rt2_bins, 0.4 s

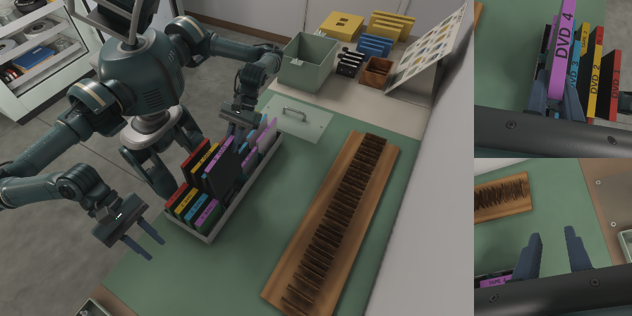R 483 -419 294, 71 0 -71, 0 -100 0, 30. L 445 -74 265, 2 -64 -77, -100 -3 0, 14. Base. Camera 795 -466 892, -39 47 -79, 82 57 -7

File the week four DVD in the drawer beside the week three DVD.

0 128 128 128 128 128 128 186 128 127 116 128 128 128 255 128 128 128
